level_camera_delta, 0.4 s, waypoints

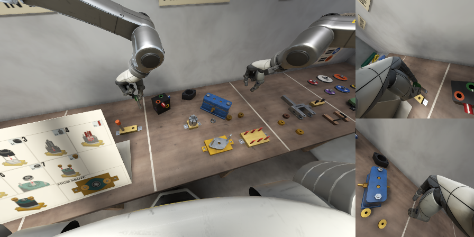R 336 348 462, 14 99 4, -29 0 96, 13, tips 15 30 134, 17 72 135, 7 47 80, -11 43 71. L -177 344 386, 0 100 -1, 95 0 -31, 4, tips 16 -37 134, 17 -66 135, 7 -48 68, -11 -47 60. Base. Head -9 52. Camera 1366, 0 79 61, 100 0 0

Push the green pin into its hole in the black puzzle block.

R500500500500500500499t500500500i500500500m500500500r500500500 L585507606501475500496t501483494i503517494m500500500r500501501 B500500500 E500499
